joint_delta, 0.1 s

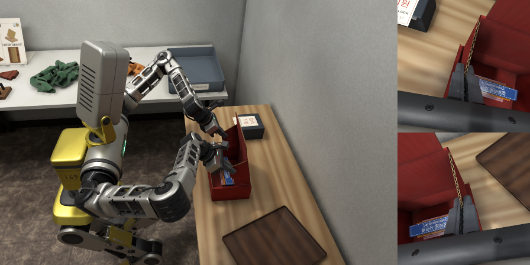R joints 121 26 -110 114 -115 74 97, 507 -67 175, 73 -3 -69, -5 -100 -1, 2. L joints 123 35 -111 115 -107 74 89, 502 128 175, 64 7 -77, 12 -99 1, 2. Torso joints 237. Base. Camera 328 -752 993, 6 74 -67, 100 -7 1

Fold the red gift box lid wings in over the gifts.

R478477442603309566688498 L487492450619306535691498 T501 B500500500
